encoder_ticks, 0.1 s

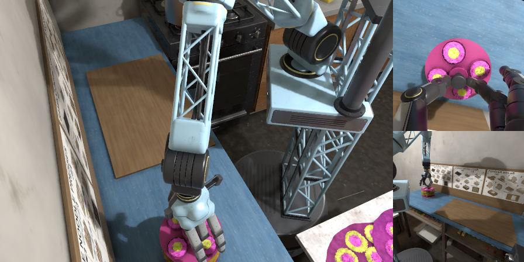R joints -38 43 33 105 -32 42 -47, 367 578 174, -1 0 -100, -70 71 1, 27, tips 0 -26 175, 30 94 176, 0 24 177, -30 95 176. Torso joints 585. Base. Camera 294 915 947, 11 -66 -75, -99 -15 -1
1621,2533,2419,3240,1682,2529,1515,27,0,-26,175,30,94,176,0,24,177,-30,95,176,585,0,0,2048

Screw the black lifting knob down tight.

1605,2525,2396,3242,1705,2521,1593,12,0,-6,168,30,94,176,0,-6,164,-30,95,176,585,0,0,2048
